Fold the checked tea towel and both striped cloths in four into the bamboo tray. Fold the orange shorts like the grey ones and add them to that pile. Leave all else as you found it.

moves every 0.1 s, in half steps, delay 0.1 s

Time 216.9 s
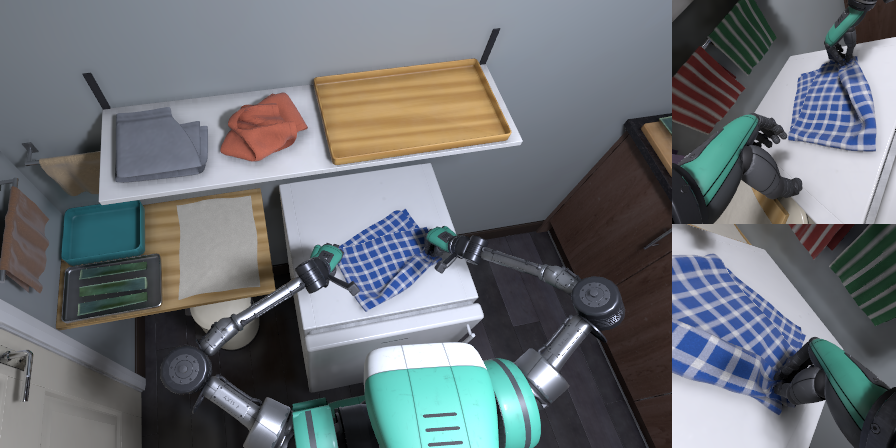C562 R588830403498600503444496583000t513536626i521550625m504551627r487547621l472549609e653739331 L508800373500600500463500407065t515493624i521414625m504413625r488413622l472411609e432751297

hold
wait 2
Rt503515496i499494498m500495498r500501501l500501500
R499500503t503507497i500502500m500503499r500508501l498507501
R497500504t502494499i500515502m500514500r499517501l498516501
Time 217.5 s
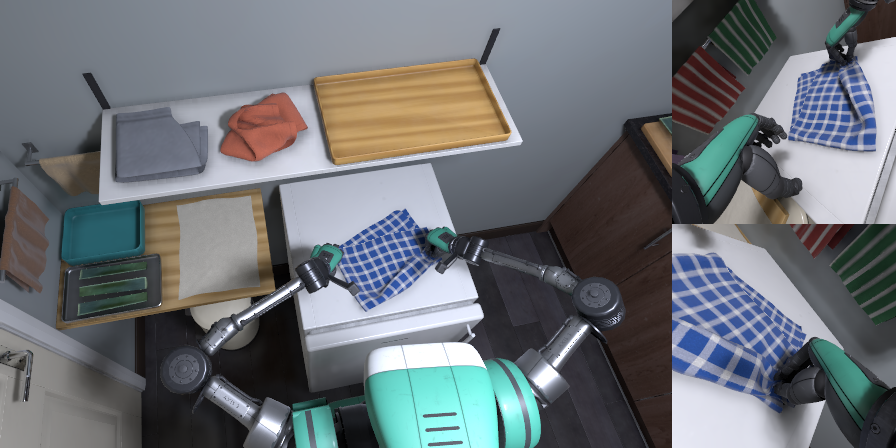C562 R588831403499600503444497583000t513536626i521550625m503551627r487548622l472549609e653739331 L508800373500600500463500407065t515493624i521414625m504413625r488413622l472411609e432751297

R495500504t502486499i500522501m501519499r500525501l500522500
R496500506t501484499i499521500m501514499r501517500
R497498504i500515498m500510499r501509499
R498494501t500496500i500507497l501505500
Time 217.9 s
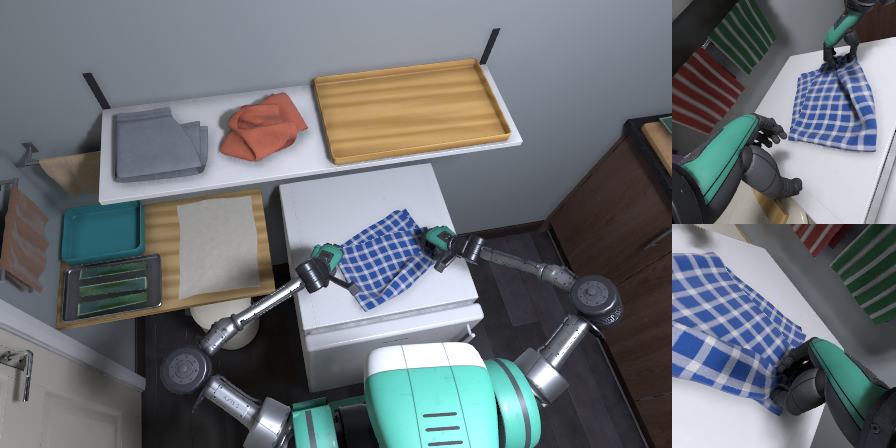C562 R587831405499600503444497583031t515523624i521569627m504568625r487571622l471571609e652738332 L508800373500600500463500407065t515493624i521414625m504413625r488413622l472411609e432751297

R500488500i500502498
R500486500i500499499r500501500
R500488500t500501500i500499501
Ri500499501
